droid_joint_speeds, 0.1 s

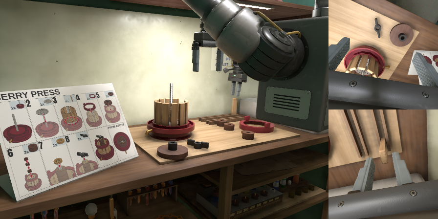R joints 108 25 -144 43 -65 48 -149, 666 -446 958, 2 8 -100, 98 -18 0, 32. L joints 133 24 -91 128 -76 40 -160, 363 134 1132, 0 0 -100, 0 100 0, 110. Torso joints 693. Base. Camera -278 831 1169, 77 -60 -20, -61 -79 2

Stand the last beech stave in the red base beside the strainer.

[-0.10, 0.06, 0.07, 0.04, 0.08, -0.11, 0.04, 0.71, 0.00, 0.00, 0.00, -0.01, 0.00, 0.00, -0.01, 0.00, -0.001, 0.000, 0.000, 0.00]
